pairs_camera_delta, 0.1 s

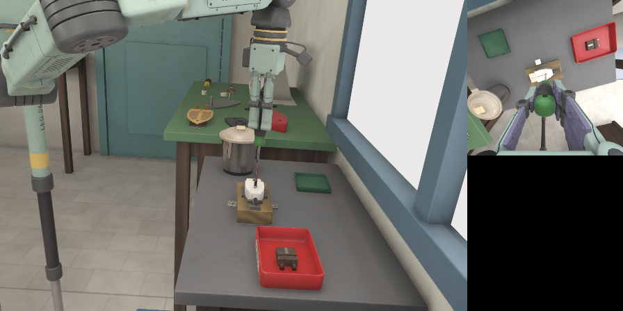R 59 -76 816, -6 94 35, -30 31 -90, 28. Base. Camera 1123, 6 -94 -35

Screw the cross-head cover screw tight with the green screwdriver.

position x=+1 y=+3 z=-1 rotation rx=-1.8 ry=+26.7 rz=+9.9 grip=-9 | base forward=+0 left=+0 turn_left=+0.0
